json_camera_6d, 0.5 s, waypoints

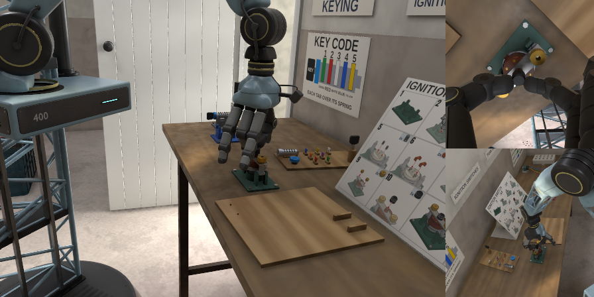R 79 -2 890, -4 94 33, -57 25 -79, 12, tips 0 -20 158, 30 102 174, 0 15 161, -30 95 176. Camera 376, 3 -94 -33
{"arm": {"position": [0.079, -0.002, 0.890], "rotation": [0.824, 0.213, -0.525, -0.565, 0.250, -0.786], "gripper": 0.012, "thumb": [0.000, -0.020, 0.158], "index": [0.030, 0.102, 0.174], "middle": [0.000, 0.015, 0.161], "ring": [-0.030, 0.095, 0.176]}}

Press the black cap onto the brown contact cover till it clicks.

{"arm": {"position": [0.078, 0.006, 0.893], "rotation": [0.819, 0.215, -0.532, -0.573, 0.248, -0.781], "gripper": 0.000, "thumb": [0.000, -0.014, 0.155], "index": [0.030, 0.107, 0.170], "middle": [0.000, 0.008, 0.156], "ring": [-0.030, 0.095, 0.176]}}
